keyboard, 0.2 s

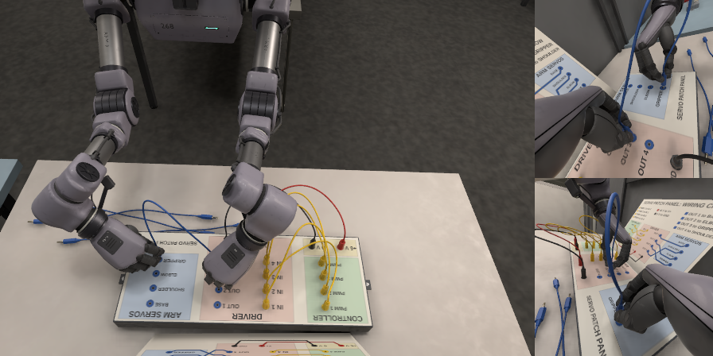R -218 754 367, 36 90 24, 71 -10 -70, 4, tips 15 35 124, 21 55 126, 5 54 125, -11 49 122, -29 50 110. L -73 755 330, -12 98 18, 71 -4 70, 4, tips 15 -37 124, 21 -57 125, 5 -55 125, -11 -51 122, -29 -52 109. Base. Camera 839, 3 79 61, 100 -4 0

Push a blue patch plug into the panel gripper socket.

R> f3 x4 L> f2 x4
